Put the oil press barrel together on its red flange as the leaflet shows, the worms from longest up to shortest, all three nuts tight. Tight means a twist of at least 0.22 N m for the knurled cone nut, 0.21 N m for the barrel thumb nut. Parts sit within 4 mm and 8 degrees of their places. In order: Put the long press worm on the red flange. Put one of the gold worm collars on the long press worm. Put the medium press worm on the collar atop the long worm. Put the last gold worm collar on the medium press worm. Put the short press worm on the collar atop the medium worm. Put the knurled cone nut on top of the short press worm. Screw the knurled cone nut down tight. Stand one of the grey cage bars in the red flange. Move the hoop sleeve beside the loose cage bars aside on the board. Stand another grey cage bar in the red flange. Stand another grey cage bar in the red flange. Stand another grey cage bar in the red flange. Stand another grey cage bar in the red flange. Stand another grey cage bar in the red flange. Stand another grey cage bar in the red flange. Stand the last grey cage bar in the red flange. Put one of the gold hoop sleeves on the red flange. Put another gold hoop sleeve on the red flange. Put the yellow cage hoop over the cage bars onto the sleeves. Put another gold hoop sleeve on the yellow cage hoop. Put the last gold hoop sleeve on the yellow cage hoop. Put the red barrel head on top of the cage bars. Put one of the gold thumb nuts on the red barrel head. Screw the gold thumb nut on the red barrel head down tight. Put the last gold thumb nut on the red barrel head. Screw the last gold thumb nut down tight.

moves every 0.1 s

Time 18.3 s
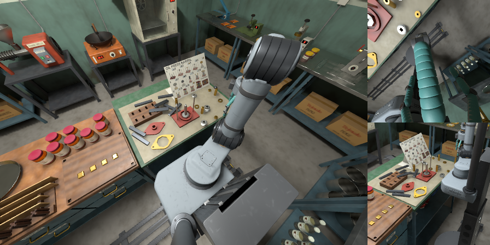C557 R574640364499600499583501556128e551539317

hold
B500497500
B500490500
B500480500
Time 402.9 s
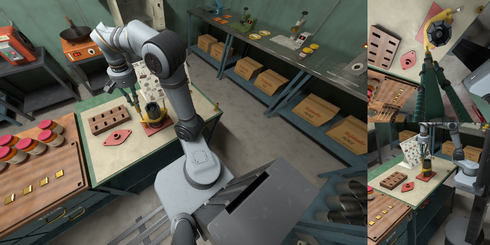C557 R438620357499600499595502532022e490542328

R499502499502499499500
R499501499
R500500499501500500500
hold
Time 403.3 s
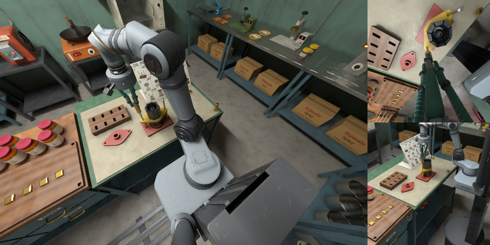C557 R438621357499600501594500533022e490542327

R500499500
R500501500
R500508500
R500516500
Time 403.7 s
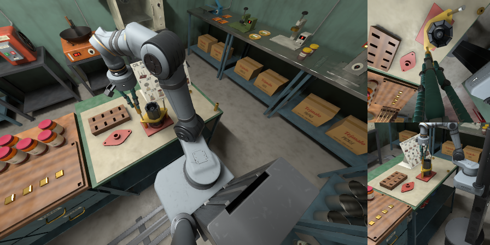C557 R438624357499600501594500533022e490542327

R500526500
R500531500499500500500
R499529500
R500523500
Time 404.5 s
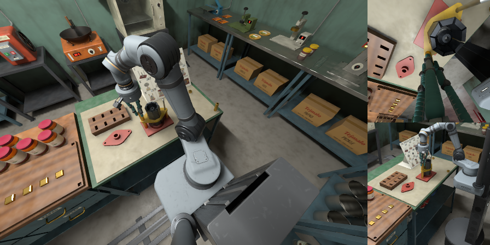C557 R438641357499600500595501533022e486543330

R499503500
hold
hold
R500500500
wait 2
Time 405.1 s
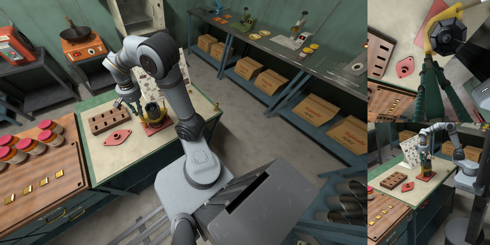C557 R438641357500600500595500533022e486544330

hold
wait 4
R500500500500500500515
R500500500500500500511
hold
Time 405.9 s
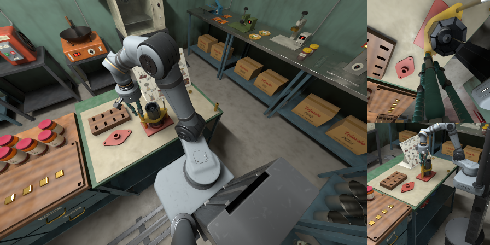C557 R438641357500600500594500533031e486544330

hold
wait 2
R499499500
R499492500
R500483500
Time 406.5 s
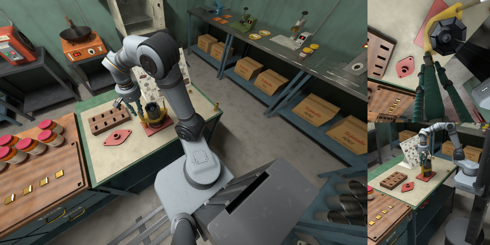C557 R438640357500600500595500533033e486543330

R501471500
R504464497
R517470490
R532482483
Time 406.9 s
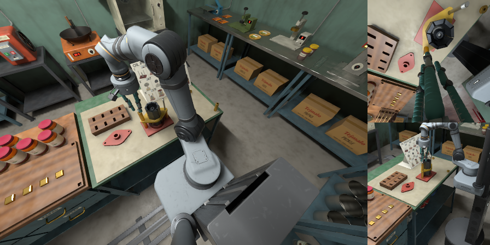C557 R441627355499600500594501533033e492541326

R544497478
R551508480500500499503
R555513489
R556514501
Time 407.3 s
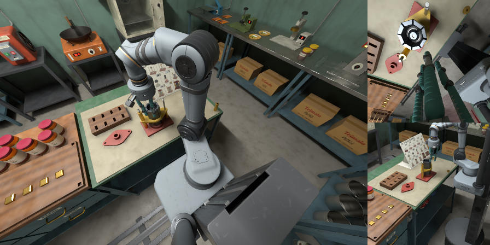C557 R459627348499600501594501533036e512538318

R556514514
R554513523
R552512528
R551512529
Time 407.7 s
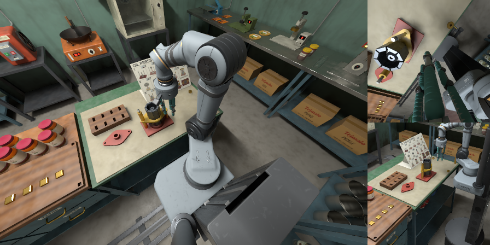C557 R485634357499600500594501533036e524538316

R551512529
R550512529500500499503
R550511529
R550511530
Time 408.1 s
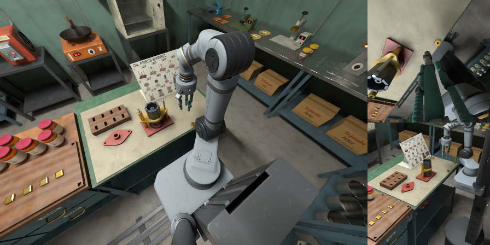C557 R507639369499600499594502533039e529538322

R551512530
R551512530
R550512530
R550512530
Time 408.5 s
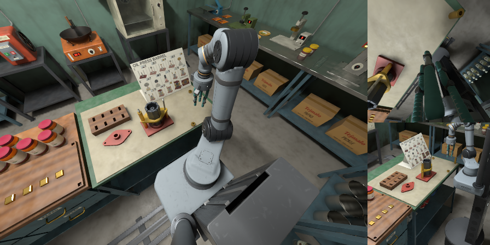C557 R529644382498600499594502533039e536540332

R550511530501500498500
R550511531501500498503
R550512531
R549513529
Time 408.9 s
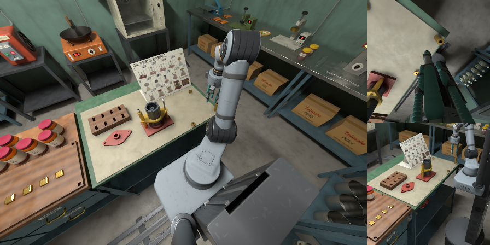C557 R550649395499600498594501533042e545546345

R543513526
R534513521
R521513514
R511511508
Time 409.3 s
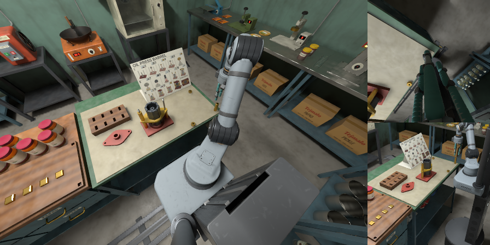C557 R565656404499600499594501533042e553553354

R504506504
hold
R499500501
hold
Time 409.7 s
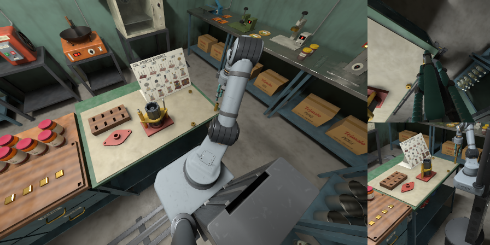C557 R566657405500600500594500533042e554554355

hold
hold
R499500499
R495503494
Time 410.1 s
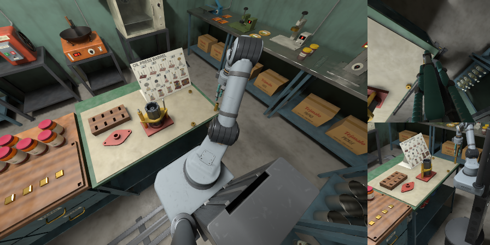C557 R566657405500600500594500533042e554554355

R491507489
R489512488501500500500
R491516490e500500497
R495517494
